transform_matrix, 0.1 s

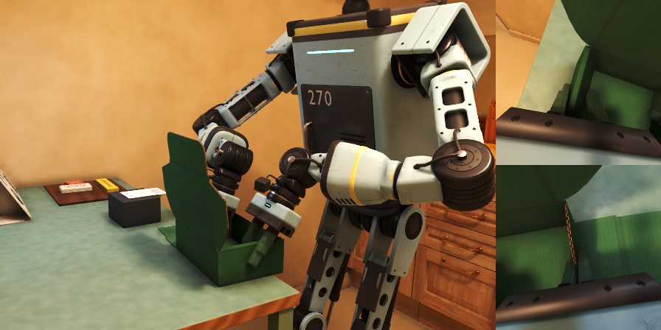R 443 -54 819, 42 0 -91, 0 -100 1, 3. L 448 160 849, 57 -5 -82, 3 -100 8, 33. Base. Camera 923 895 1205, -53 -83 -19, -84 54 2
right matrix: 0.908 0.004 0.420 0.443 0.006 -1.000 -0.004 -0.054 0.420 0.006 -0.908 0.819; gripper: 0.003
left matrix: 0.822 0.029 0.568 0.448 0.070 -0.996 -0.051 0.160 0.565 0.081 -0.821 0.849; gripper: 0.033
base: 0.000 0.000 0.000

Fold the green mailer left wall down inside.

right matrix: 0.912 0.032 0.408 0.440 0.027 -0.999 0.018 -0.055 0.409 -0.005 -0.913 0.806; gripper: 0.000
left matrix: 0.816 0.028 0.577 0.451 0.035 -0.999 -0.001 0.159 0.577 0.021 -0.817 0.836; gripper: 0.030
